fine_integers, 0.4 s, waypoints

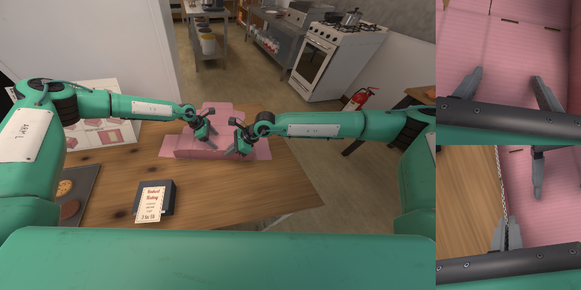R 500 -32 60, 1 57 -82, 100 -1 1, 3. L 607 24 19, -1 -59 -81, -100 2 0, 80. Base. Camera 129 2 575, 62 1 -78, 2 -100 0
49980,-3237,6003,-18890,-18702,-5940,265,60714,2370,1881,18384,-18760,6012,7954,0,0,0

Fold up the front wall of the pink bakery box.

49918,-5378,5523,-18818,-18735,-5894,0,60430,5256,9136,18431,-18716,6238,5712,0,4,5
